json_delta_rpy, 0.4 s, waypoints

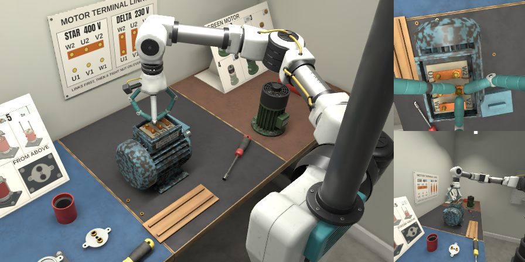R 602 -101 187, 0 0 -100, 82 -58 0, 14, tips 0 -13 167, 11 7 167, -12 7 168. Base. Camera -134 443 947, 54 -54 -65, -67 -74 5

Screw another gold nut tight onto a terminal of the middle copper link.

{"arm": {"position": {"x": 1.0, "y": 1.3, "z": -1.2}, "rotation": {"roll": 0.2, "pitch": -0.1, "yaw": 59.7}, "grip": 0.06, "thumb": {"thumb_x": 0.0, "thumb_y": 2.0, "thumb_z": 1.0}, "index": {"index_x": -2.0, "index_y": -1.0, "index_z": 1.0}, "middle": {"middle_x": 3.0, "middle_y": -1.0, "middle_z": 0.0}}}
